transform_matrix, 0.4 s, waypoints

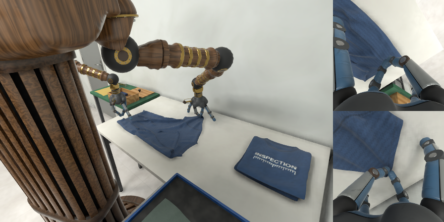R 740 -425 28, 12 -6 -99, 89 -44 14, 0, tips 0 -8 180, 115 0 177, 0 11 180, -127 0 173. L 528 157 98, 0 0 -100, -89 45 0, 0, tips 0 7 178, 139 0 164, 0 -7 178, -138 0 164. Base. Camera -422 -579 694, 83 31 -47, 31 -95 -8
right matrix: 0.441 0.889 0.123 0.740 0.897 -0.437 -0.063 -0.425 -0.002 0.138 -0.990 0.028; gripper: 0.000; thumb: 0.000 -0.008 0.180; index: 0.115 0.000 0.177; middle: 0.000 0.011 0.180; ring: -0.127 0.000 0.173
left matrix: -0.447 -0.895 -0.001 0.528 -0.895 0.447 -0.003 0.157 0.003 -0.001 -1.000 0.098; gripper: 0.000; thumb: 0.000 0.007 0.178; index: 0.139 0.000 0.164; middle: 0.000 -0.007 0.178; ring: -0.138 0.000 0.164
base: 0.000 0.000 0.000

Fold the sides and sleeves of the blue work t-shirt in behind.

right matrix: 0.442 0.888 0.125 0.742 0.897 -0.437 -0.063 -0.426 -0.002 0.140 -0.990 0.029; thumb: 0.000 0.009 0.168; index: 0.124 0.000 0.173; middle: 0.000 -0.015 0.162; ring: -0.132 0.000 0.170
left matrix: -0.419 -0.908 -0.003 0.537 -0.908 0.419 -0.002 0.151 0.003 0.002 -1.000 0.097; thumb: 0.000 0.011 0.177; index: 0.136 0.000 0.166; middle: 0.000 -0.009 0.177; ring: -0.133 0.000 0.167
